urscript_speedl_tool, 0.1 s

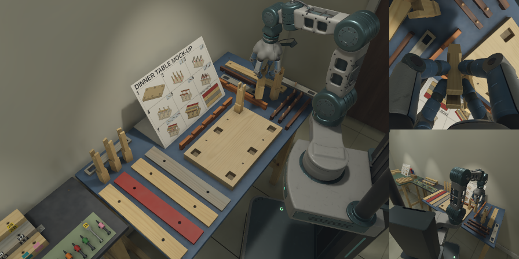R 279 851 1028, 0 100 1, -65 1 -76, 22, tips 0 -21 156, 22 0 156, 0 21 156, -22 0 157. Base. Camera 1881, 0 76 65, 100 0 0

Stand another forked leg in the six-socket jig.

speedl(in_tool([0.102, 0.104, 0.002, 0.01, 0.00, 0.67]), a=5)
rq_move(243)
set_thumb([0.000, 0.000, 0.000])
set_index([0.000, 0.000, 0.000])
set_middle([0.000, 0.000, 0.000])
set_ring([0.000, 0.000, 0.000])
set_base([0.000, 0.000, 0.00])
